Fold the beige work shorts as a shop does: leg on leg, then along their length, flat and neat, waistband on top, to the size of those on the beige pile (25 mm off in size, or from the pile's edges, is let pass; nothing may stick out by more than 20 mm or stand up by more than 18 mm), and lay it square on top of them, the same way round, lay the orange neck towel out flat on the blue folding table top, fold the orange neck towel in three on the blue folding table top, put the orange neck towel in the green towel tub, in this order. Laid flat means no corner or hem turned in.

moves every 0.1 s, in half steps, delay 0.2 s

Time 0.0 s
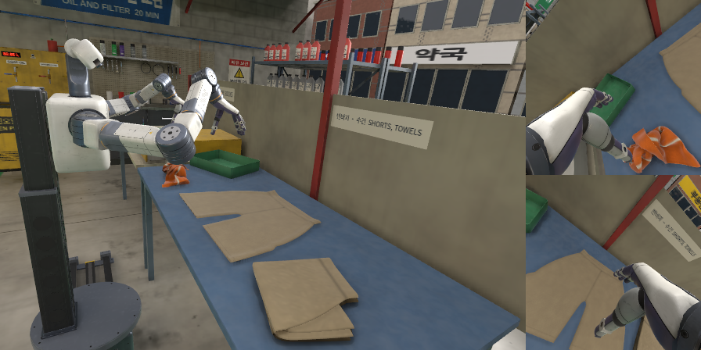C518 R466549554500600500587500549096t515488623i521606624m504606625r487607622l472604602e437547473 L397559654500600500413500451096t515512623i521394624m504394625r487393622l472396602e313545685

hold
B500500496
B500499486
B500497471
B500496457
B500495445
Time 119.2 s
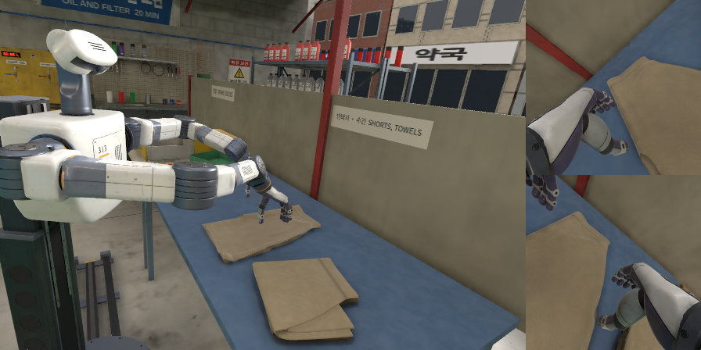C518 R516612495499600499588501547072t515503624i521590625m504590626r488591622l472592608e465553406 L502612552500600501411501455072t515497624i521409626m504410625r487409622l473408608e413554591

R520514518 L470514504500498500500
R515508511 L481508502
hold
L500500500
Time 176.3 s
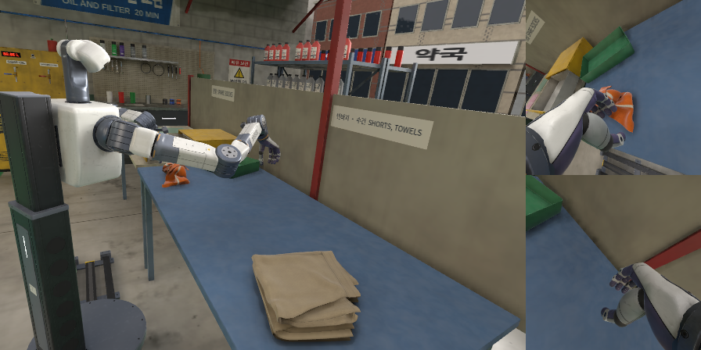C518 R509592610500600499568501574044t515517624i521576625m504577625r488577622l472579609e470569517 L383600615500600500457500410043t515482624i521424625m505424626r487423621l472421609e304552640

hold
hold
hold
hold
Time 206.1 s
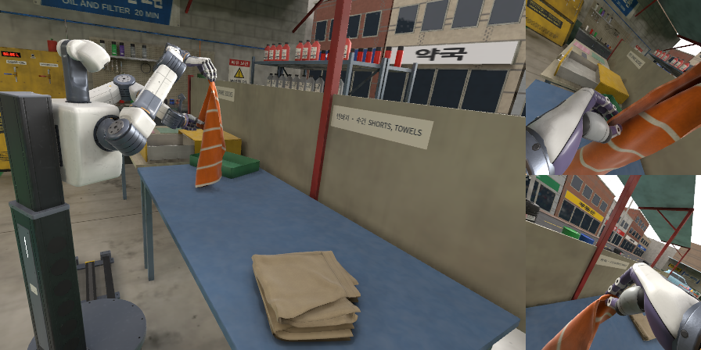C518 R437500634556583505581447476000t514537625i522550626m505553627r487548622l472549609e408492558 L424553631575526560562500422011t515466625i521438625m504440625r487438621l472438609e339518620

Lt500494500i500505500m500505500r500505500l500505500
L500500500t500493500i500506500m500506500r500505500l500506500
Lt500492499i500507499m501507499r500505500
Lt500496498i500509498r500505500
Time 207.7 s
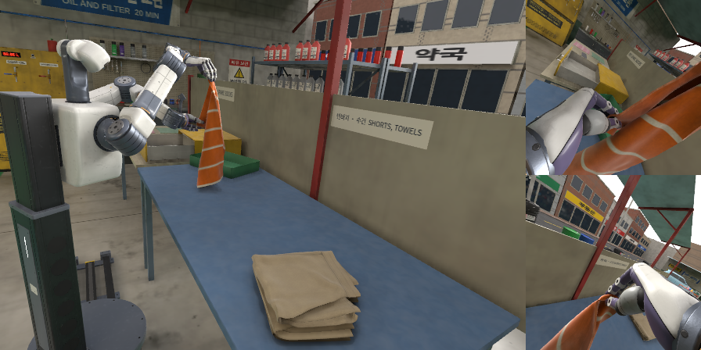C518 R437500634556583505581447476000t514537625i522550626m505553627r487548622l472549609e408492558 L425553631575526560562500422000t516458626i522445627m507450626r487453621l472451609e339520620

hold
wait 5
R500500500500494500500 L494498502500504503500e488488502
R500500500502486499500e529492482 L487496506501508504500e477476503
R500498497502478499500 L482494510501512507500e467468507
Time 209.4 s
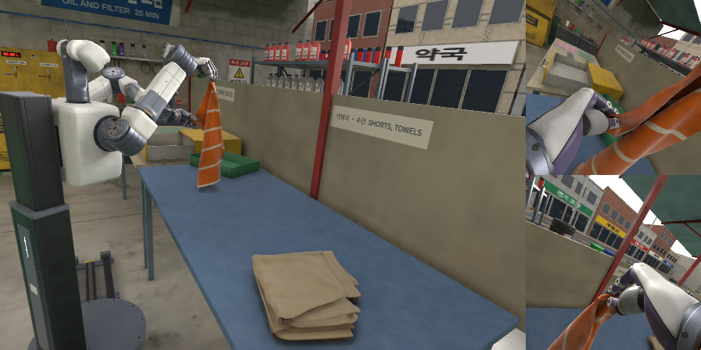C518 R437500634553581524583444503000t515537625i522551626m505553627r487547622l472549609e422488545 L418550634582534547547507412000t517458626i522445627m507450626r487453621l472451609e323511624

R502498499502462496500 L472480520500520513500
R502500499502460496500 L472478523501522514500
R502500499502460496500e561522458 L472476523503522516500
R503500500503462497500 L471472524508522516500
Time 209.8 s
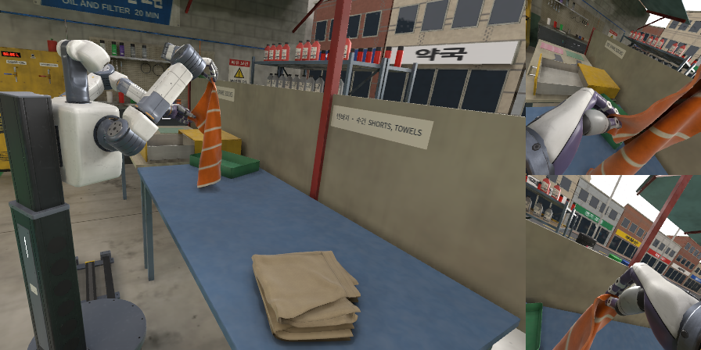C518 R437500634548580536580443520000t515537625i522551626m505553627r487547622l472549609e432487536 L413547637584540537536511407000t517458626i522445627m507450626r487453621l472451609e310507627

R504502502503466497500 L472468526514522520500
R503500500506468498500 L469464528518522522500
R500500500507468496500 L469460528516522523500e432494496
R503500500507468496500 L467456529516522523500e434494492
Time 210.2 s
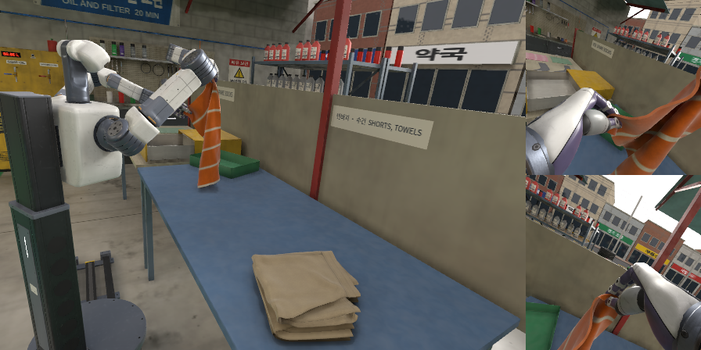C518 R438500635538578550569440541000t515537625i522551626m505552627r487547622l472549609e443492528 L407542642583550525518520404000t517459626i522445627m507450627r487453621l472451609e295505628

R504502502506468495500 L471454531518522522500
R504502502506470495500 L474454532518522522500
R503500503507470496500 L476454530518520522500
R503500503507470496500 L477452529518520522500
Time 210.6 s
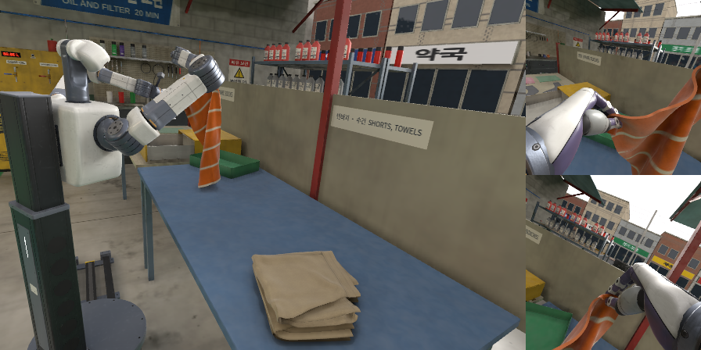C518 R437500636529575560558437551000t515537625i522551626m505552627r487547622l472549609e451496522 L401535647578559520502531405000t518459626i522445627m508450627r487453621l472451609e282503626

R504500502507470496500 L482454525519518520500
R503500503507470496500 L485454523521514516500
R504500505506472498500 L487458521523508512500
R503500503505478496500 L489458522523506509500e489484483
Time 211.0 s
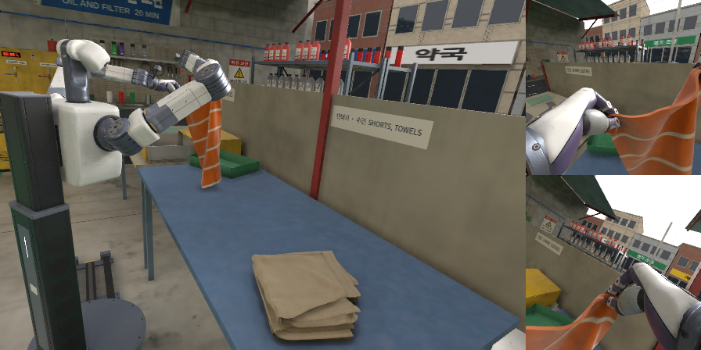C518 R437500637517571569543432559000t515537625i522550626m505553627r487547622l472549609e457503517 L396525653571568518481542411000t518459626i522445627m508450626r487453621l472451609e274501623

R501502502503486497500 L491460520523506509500
R500500500 L491460518522508508500
L490460516522506508500
L493464516519506508500
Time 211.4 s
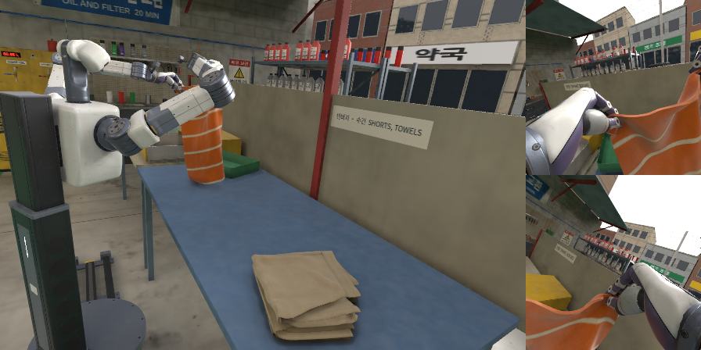C518 R438500637508568573532429563000t515537625i522550626m505552627r487547622l472549609e461507514 L394517658566570525473554420000t518459626i522445627m508450626r487453621l472451609e272498620

L494466515519506508500
L497468513518506506500
L497468513518504506500
L499470511515504506500
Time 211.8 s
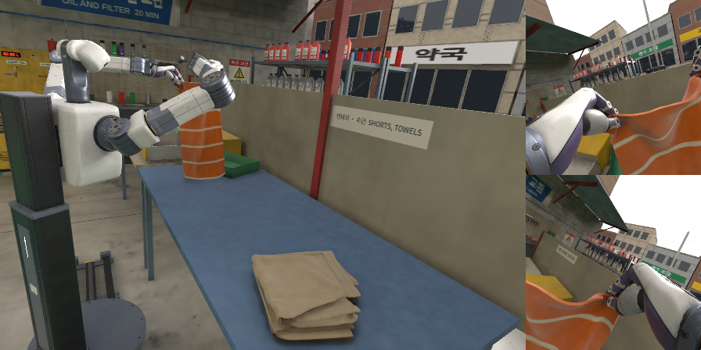C518 R438500637507568573531429563000t515537625i522550626m505552627r487547622l472549609e461507514 L392510661564570531467562429000t519459626i522445627m508451626r487453621l472451609e270497618

L499470511515504506500
L499474508514504504500
L501478507511504504500
L501486504507502502500
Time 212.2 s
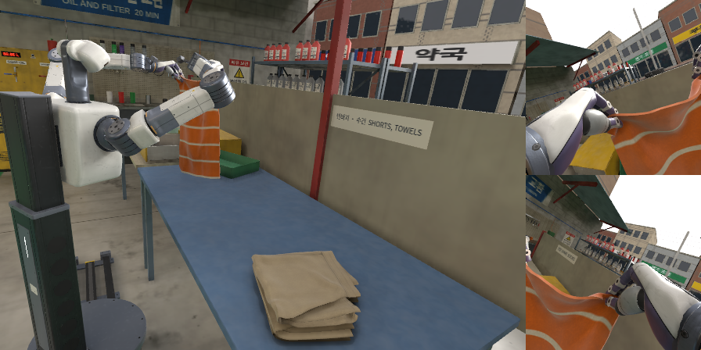C518 R438500637507568573532429563000t515537625i522550626m505552627r487547622l472549609e461507514 L392504664562569537462568437000t519459626i522445627m508451626r487453621l472451609e270495617

hold
hold
hold
hold
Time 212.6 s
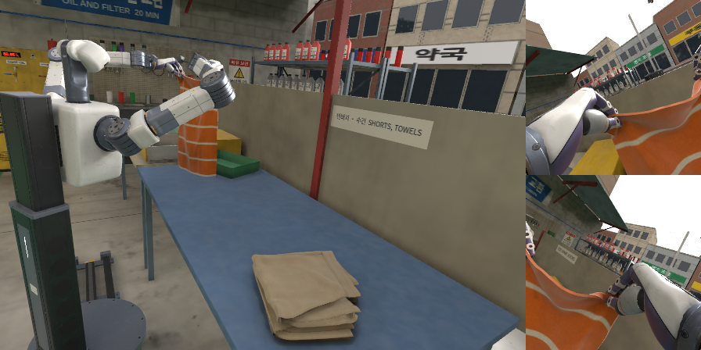C518 R438500637507568573532429563000t515537625i522550626m505552627r487547622l472549609e461507514 L392500665561568540459571443000t519458626i522445627m508451626r487453621l472451609e271494616

hold
hold
hold
hold
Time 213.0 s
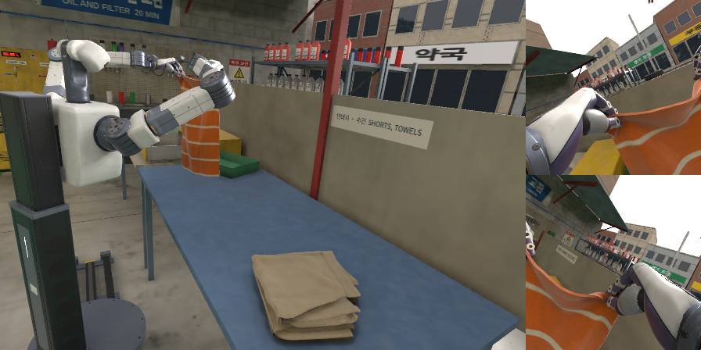C518 R438500637507568573532429563000t515537625i522550626m505552627r487547622l472549609e461507514 L392500665561568540459571443000t519458626i522445627m508451626r487453621l472451609e271495616

hold
hold
hold
hold
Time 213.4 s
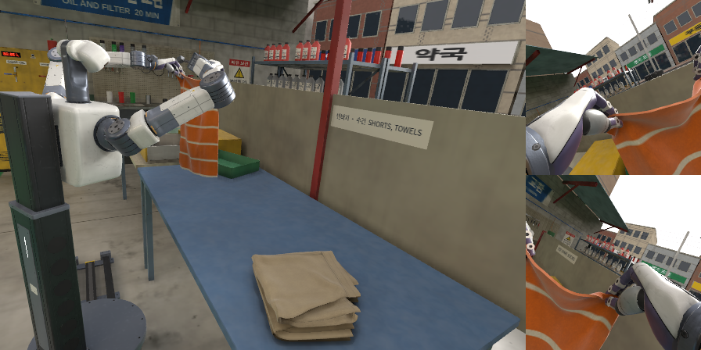C518 R438500637507568573532429563000t515537625i522550626m505552627r487547622l472549609e461507514 L392500665561568540459571443000t519458626i522445627m508451626r487453621l472451609e271495616

hold
hold
hold
B500500499
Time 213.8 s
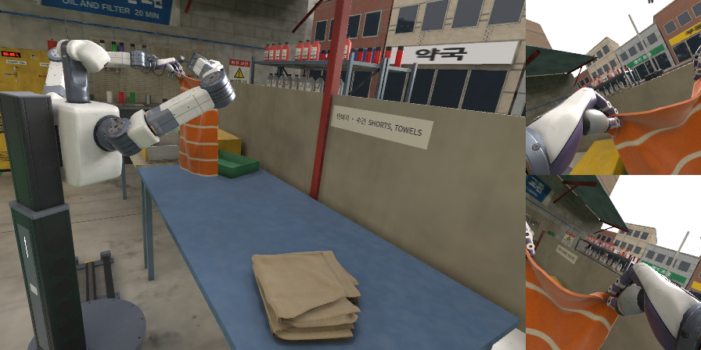C518 R438500637507568573532429563000t515537625i522550626m505552627r487547622l472549609e461507514 L392500665561568540459571443000t519458626i522445627m508451626r487453621l472451609e271495616

B500500492
B500500479
B500500464
B500500451
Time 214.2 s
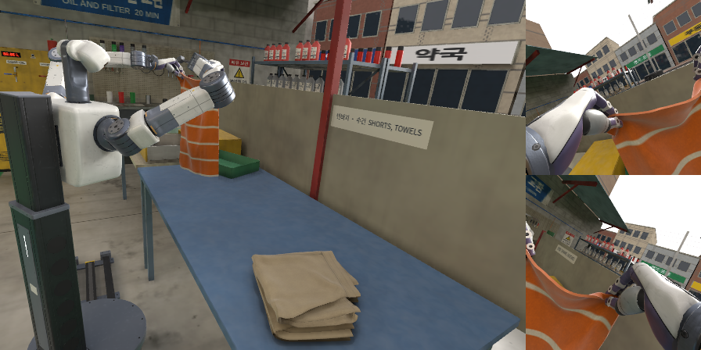C518 R438500637508568573532429563000t515537625i522550626m505552627r487547622l472549609e461507513 L393500665562568540459571443000t519458626i522445627m508451626r487453621l472451609e272495617

R503500497500498500500 B500500440
B500500433
B500500428
B500500428
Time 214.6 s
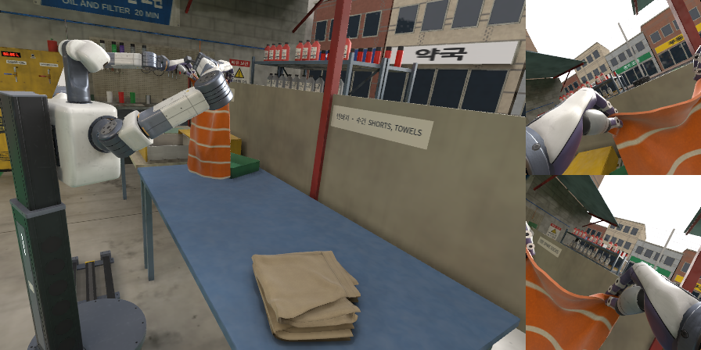C518 R452500624516568572539429559000t515537625i522550626m505553627r487547622l472549609e460507495 L410500657566568533453571448000t519458626i522445627m508451626r487453621l472451609e286495624

B500500430
B500500436
B500500446
B500500457
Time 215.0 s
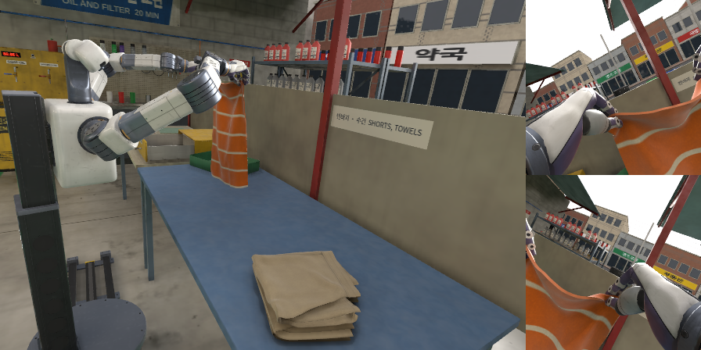C518 R475500592532568566551429548000t515537625i522550626m505553627r487547622l472549609e453507468 L442500634572568516441571461000t519458626i522445627m507451626r487453621l472451609e312494631

B500500470
B500500486
L497500503500502500500
hold
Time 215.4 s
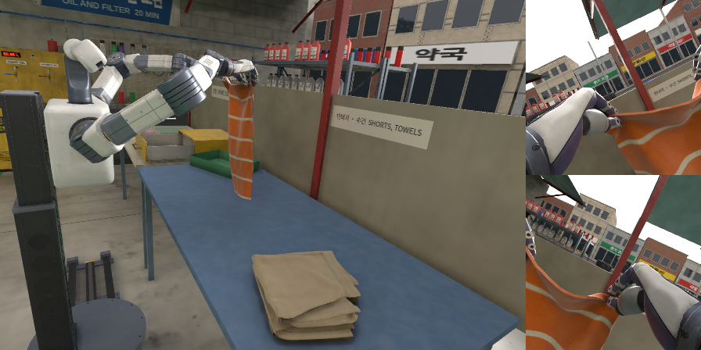C518 R485500572540568561557429541000t515538625i522550626m505553627r487547622l472549609e446507452 L458500618573568506437571469000t519458626i522445627m507451626r487453621l472451609e328494633

hold
hold
hold
hold
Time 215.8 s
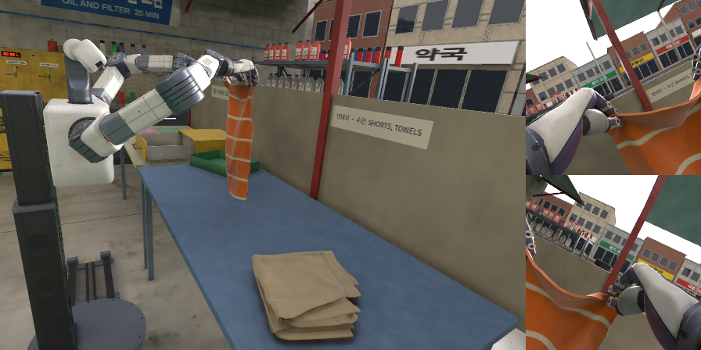C518 R485500572541568561557429541000t515538625i522550626m505553627r487547622l472549609e446507451 L458500618573568505436571470000t519458626i522445627m507451626r487453621l472451609e328495633

hold
hold
hold
hold
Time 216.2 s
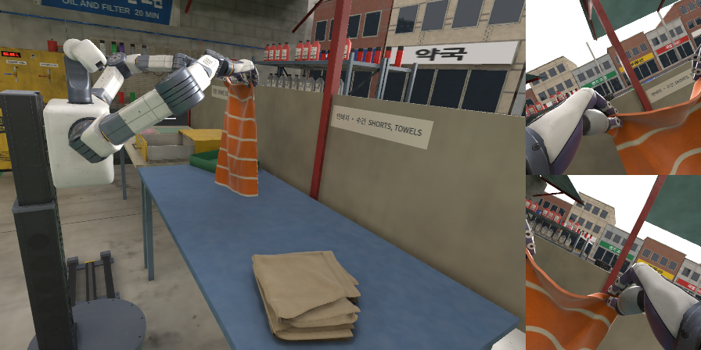C518 R485500571541568561558429541000t515538625i522550626m505553627r487547622l472549609e446507451 L458500617573568505436571470000t519458626i522445627m507451626r487453621l472451609e328495633

hold
hold
hold
hold
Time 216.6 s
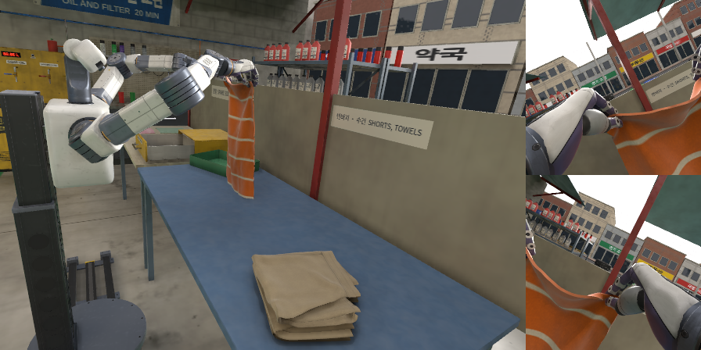C518 R485500571541568561557429541000t515538625i522550626m505553627r487547622l472549609e446507451 L458500617573568505436571470000t519458626i522445627m507451626r487453621l472451609e328495633

hold
hold
hold
hold
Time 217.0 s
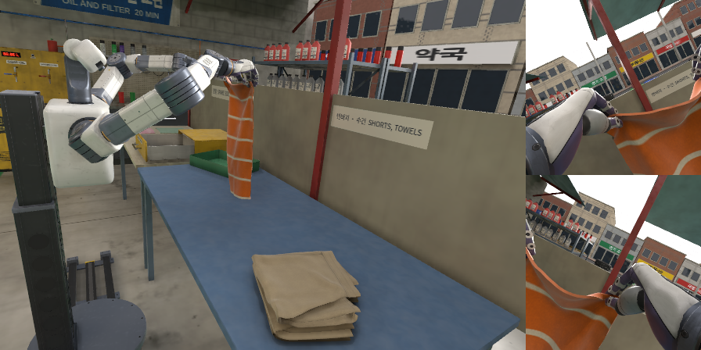C518 R485500571541568561557429541000t515538625i522550626m505553627r487547622l472549609e446507451 L458500617573568505436571470000t519458626i522445627m507451626r487453621l472451609e328495633

hold
hold
hold
hold
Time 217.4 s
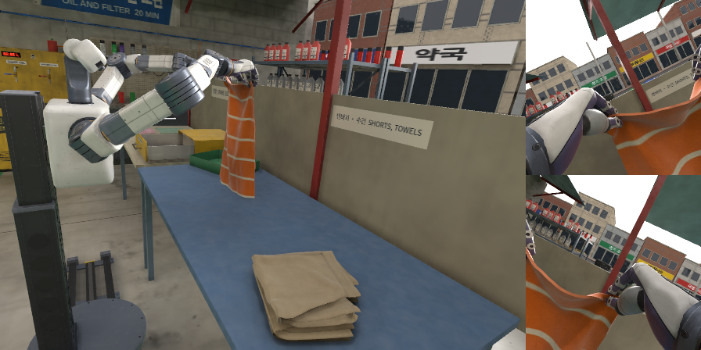C518 R485500571541568561558429541000t515538625i522550626m505553627r487547622l472549609e446507451 L458500617573568505436571470000t519458626i521445627m507451626r487453621l472451609e328495633

hold
hold
hold
hold
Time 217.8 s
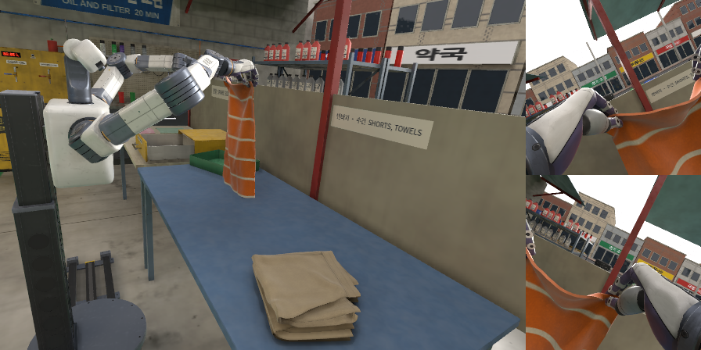C518 R485500571541568561558429541000t515538625i522550626m505553627r487547622l472549609e446507451 L458500617573568505436571470000t519458626i522445627m507451626r487453621l472451609e328495633

hold
hold
hold
hold
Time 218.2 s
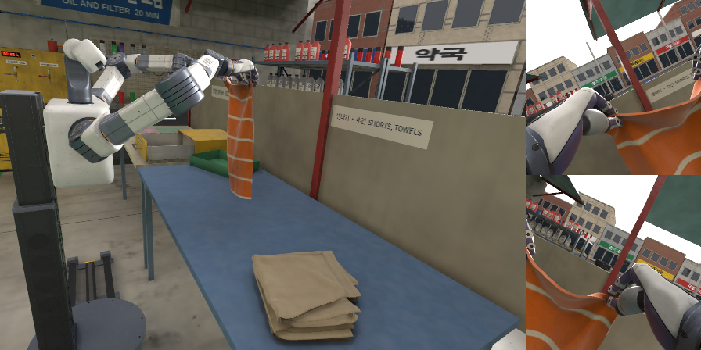C518 R485500571541568561558429541000t515538625i522550626m505553627r487547622l472549609e446507451 L458500617573568505436571470000t519458626i522445627m507451626r487453621l472451609e328495633

hold
hold
hold
hold
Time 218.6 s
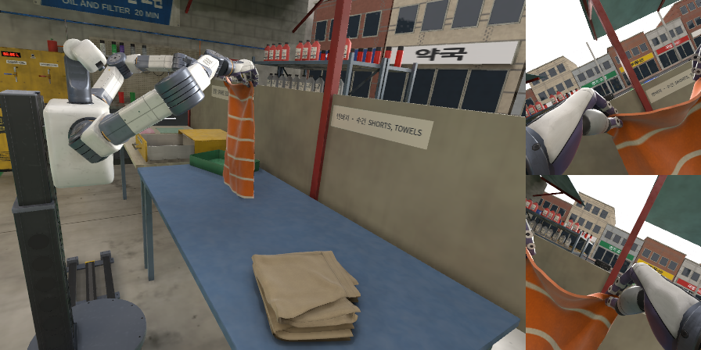C518 R485500571541568561557429541000t515538625i522550626m505553627r487547622l472549609e446507451 L458500617573568505436571470000t519458626i521445627m507451626r487453621l472451609e328495633

hold
hold
hold
hold
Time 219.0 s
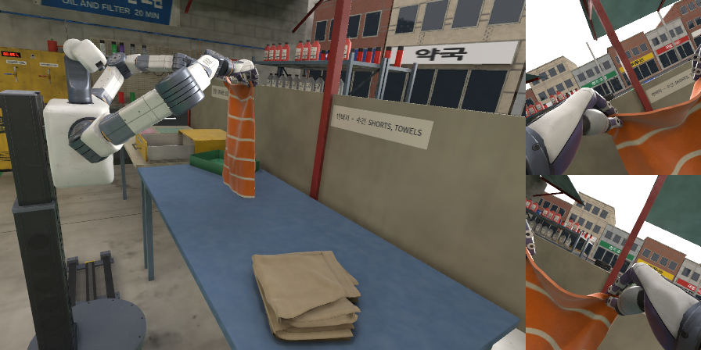C518 R485500571541568561558429541000t515538625i522550626m505553627r487547622l472549609e446507451 L458500617573568505436571470000t519458626i521445627m507451626r487453621l472451609e328495633

hold
hold
hold
hold
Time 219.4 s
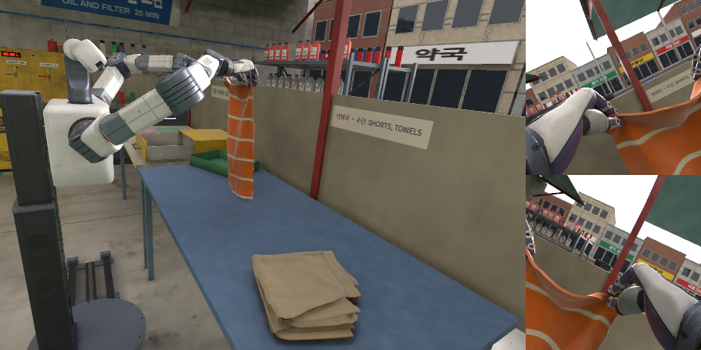C518 R485500571541568561558429541000t515538625i522550626m505553627r487547622l472549609e446507451 L458500617573568505436571470000t519458626i521445627m507451626r487453621l472451609e328495633

hold
hold
hold
hold
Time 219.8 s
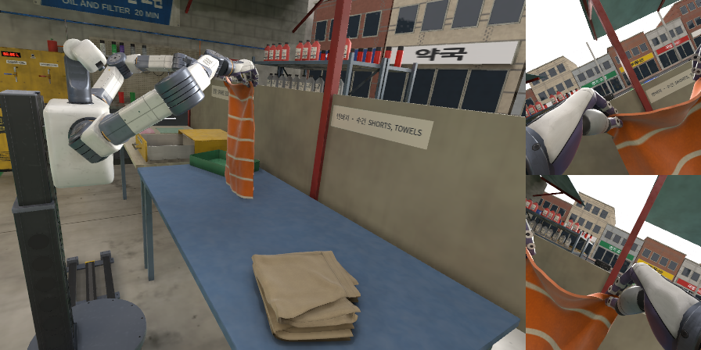C518 R485500571541568561558429541000t515538625i522550626m505553627r487547622l472549609e446507451 L458500617573568505436571470000t519458626i521445627m507451626r487453621l472451609e328495633

hold
hold
hold
hold
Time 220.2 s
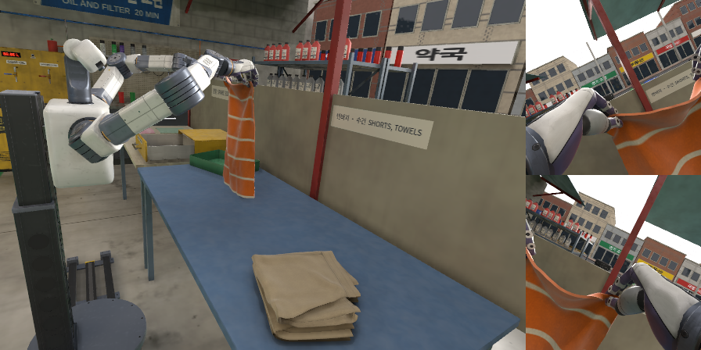C518 R485500571541568561558429541000t515538625i522550626m505553627r487547622l472549609e446507451 L458500617573568505436571470000t519458626i521445627m507451626r487453621l472451609e328495633

hold
hold
hold
hold
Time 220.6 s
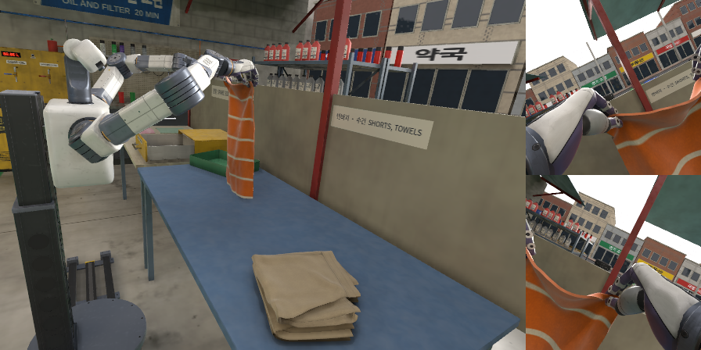C518 R485500571541568561558429541000t515538625i522550626m505553627r487547622l472549609e446507451 L458500617573568505436571470000t519458626i521445627m507451626r487453621l472451609e328495633

R521504513500502497500 L524502514502500499500
R544506526502504496500 L550506529505502496500
R562512537502506493500 L567510538506500495500
R564512538504504492500 L569512539505500493500
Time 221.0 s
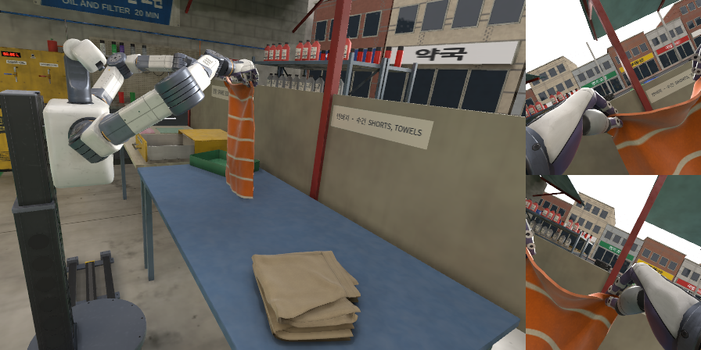C518 R485500571541568561557429541000t515538625i522550626m505553627r487547622l472549609e446507452 L458500617573568505436571470000t519458626i521445627m507451626r487453621l472451609e329495633

R562510535504502492500 L562510535505498493500
R559506531505502493500 L558506533504498492500
R558506533505502493500 L557506531504498492500e553520495
R559508534504502492500 L559508534505498493500
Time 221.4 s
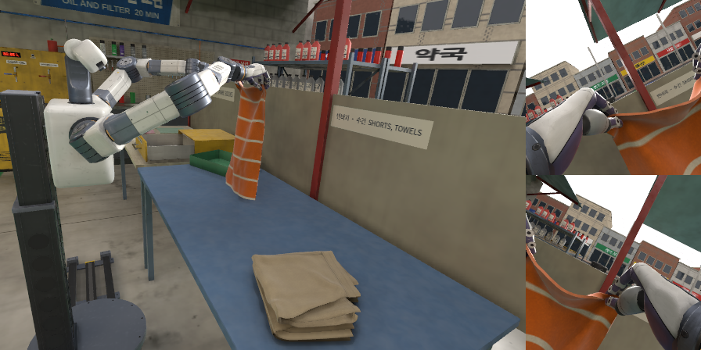C518 R498502579546565561555425538000t515538625i522550626m505553627r487547622l472549609e449510460 L472502626576565508439574472000t519458626i521445627m507451626r487453621l472451609e340498633

R560510536504502492500 L560510536505498493500
R562510535504502492500 L562510535506498492500
R559508534505502493500 L559508534506498492500
R559508534505502493500 L559506534505498493500
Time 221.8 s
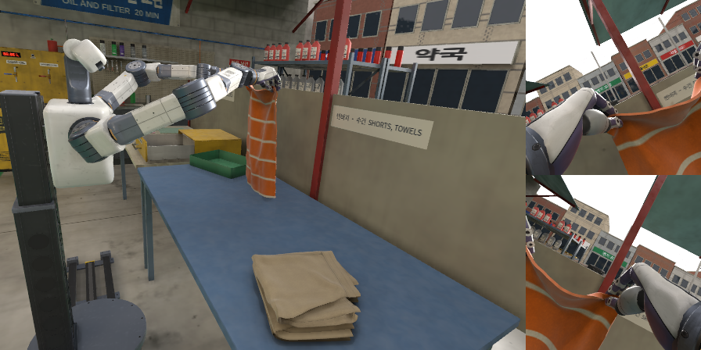C518 R510504586550561562551422536000t515538625i522550626m505553627r487547622l472549609e452513469 L484504632578561511443578474000t519458626i522445627m507451626r487453621l472451609e351502632

R559508534504502492500e504516559 L559506534504498492500
R561508533504502492500e500516560 L561508533504498492500
R562508535504502492500e497518569 L562510535504498492500
R559508534504504492500e494522575 L560508536505498493500
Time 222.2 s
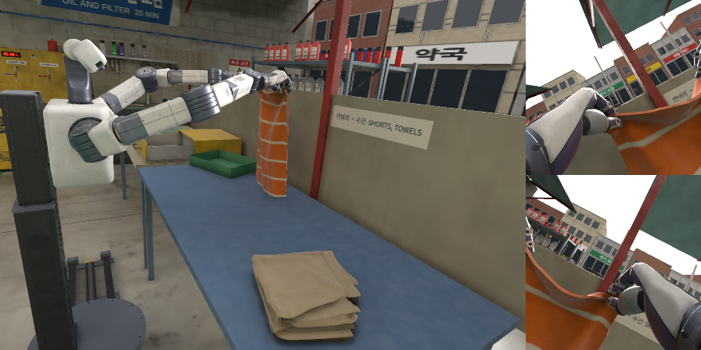C518 R523505593553557563548419533000t515538625i522550626m505553627r487547622l472549609e453517480 L496505639581557514447581476000t519458626i522445627m507451626r487453621l472451609e362508629

R550506529505502493500e492518569 L551508531505498493500
R539506522503502495500 L539504522503498495500
R534504519 L533508522502498496500
R524504514502502496500 L525506515502498496500
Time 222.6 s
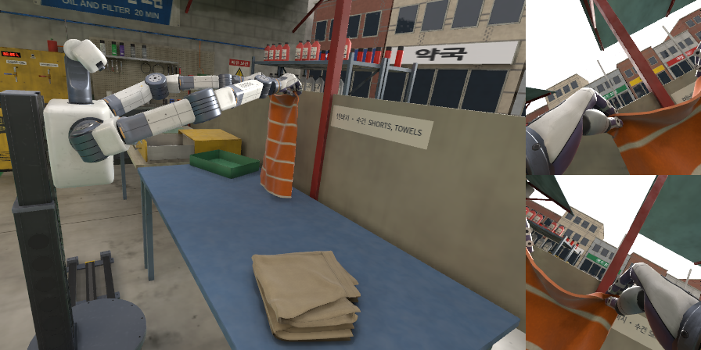C518 R534507599557553563544416531000t515538625i522551626m505553627r487547622l472549609e452520494 L508507646583553516451584478000t519458626i522445627m507451626r487453621l472451609e376515621

R508508504502500499500 L508508504
R493516495 L492514494500500500500
R484516490 L482512491
R480516491498498501500 L480514491500502503500
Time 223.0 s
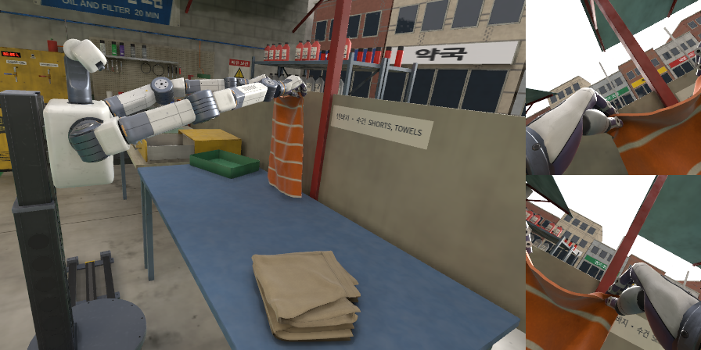C518 R539509602558551563543415530000t515538625i522551626m505553627r487547622l472549609e450522502 L513509649584551517452585478000t519458626i522445627m507451626r487453621l472451609e383519614

R475526485498498504500 L473524486498504504500
R464538478497496505500 L464538478498504507500
R453550471495496507500 L452550472498504507500
R446554469495494507500 L446552469498506507500
